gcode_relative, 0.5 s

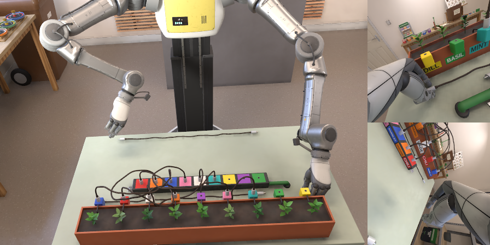R 514 -346 135, 0 -58 -82, 100 0 0, 9, tips 16 33 135, 16 68 136, 7 47 80, -11 43 71. L 788 380 18, 12 -26 -96, -99 -2 -12, 5, tips 16 -36 134, 17 -66 136, 7 -47 80, -11 -43 71. Base. Camera 1483 -14 995, -76 -3 -65, 1 100 -6

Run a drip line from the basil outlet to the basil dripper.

T1 G91 G1 X0.0 Y0.0 Z0.0 A0.0 B0.0 C0.0 S8.5
T2 G91 G1 X0.5 Y-0.3 Z-0.2 A0.0 B0.0 C0.0 S0.0
T2 M100 (thumb) 1.4 -5.0 -0.3
T2 M100 (index) 0.7 8.4 -1.6
